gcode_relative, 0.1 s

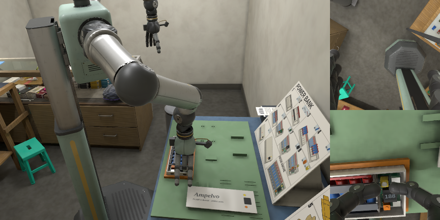R 288 -417 39, 0 1 -100, -48 -88 0, 10, tips 0 -15 129, 23 102 130, 0 13 131, -23 102 130. L 414 298 302, 0 0 -100, 0 -100 0, 126, tips 0 76 145, 23 -74 147, 0 -74 147, -23 -74 147. Base. Camera 0 -1123 735, 26 83 -50, 94 -34 -7

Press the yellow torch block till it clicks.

T1 G91 G1 X0.0 Y0.7 Z-0.4 A0.0 B0.0 C0.0 S1.5
T1 M100 (thumb) 0.0 1.9 0.0
T1 M100 (middle) 0.0 -1.6 0.0
